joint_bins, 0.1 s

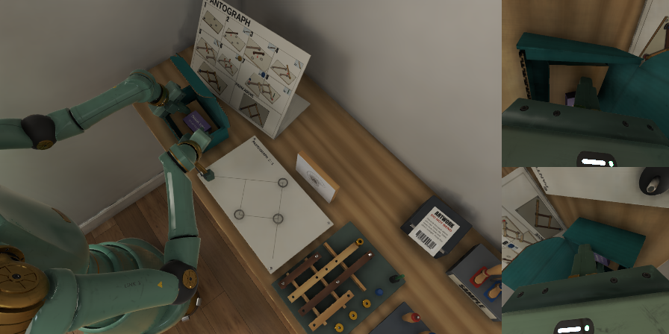R joints 34 25 -49 94 30 -61 -12, 568 -101 78, 70 27 -67, -72 24 -65, 0. L joints 44 -7 -21 53 31 -77 -67, 624 54 36, 41 -19 -89, 84 -29 45, 0. Torso joints 380. Base. Camera 267 -565 955, 31 30 -90, 60 -79 -6

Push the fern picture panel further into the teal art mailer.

129 129 129 133 132 122 129 0 124 129 131 142 131 115 132 0 128 128 128 128
